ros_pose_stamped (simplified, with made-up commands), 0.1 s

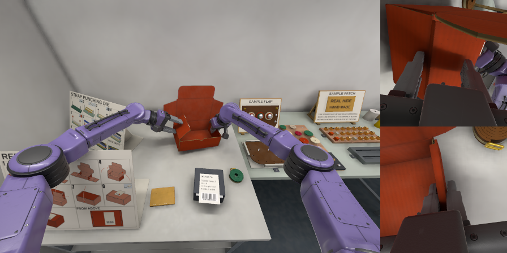R 732 -162 50, 39 19 -90, 25 -96 -9, 14. L 682 45 132, 21 -79 -57, 13 -56 82, 57. Base. Head -2 42. Camera 131 -5 628, 74 -3 -67, -3 -100 0
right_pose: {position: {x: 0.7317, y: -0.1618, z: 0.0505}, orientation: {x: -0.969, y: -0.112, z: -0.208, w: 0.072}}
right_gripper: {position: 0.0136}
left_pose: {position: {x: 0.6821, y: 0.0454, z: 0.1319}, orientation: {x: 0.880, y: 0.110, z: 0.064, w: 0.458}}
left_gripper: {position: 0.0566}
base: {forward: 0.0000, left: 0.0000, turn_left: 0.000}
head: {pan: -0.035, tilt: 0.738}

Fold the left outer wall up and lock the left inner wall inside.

right_pose: {position: {x: 0.7316, y: -0.1581, z: 0.0480}, orientation: {x: -0.970, y: -0.116, z: -0.203, w: 0.067}}
right_gripper: {position: 0.0073}
left_pose: {position: {x: 0.6813, y: 0.0484, z: 0.1186}, orientation: {x: 0.877, y: 0.111, z: 0.062, w: 0.464}}
left_gripper: {position: 0.0560}
base: {forward: -0.0001, left: 0.0000, turn_left: 0.000}
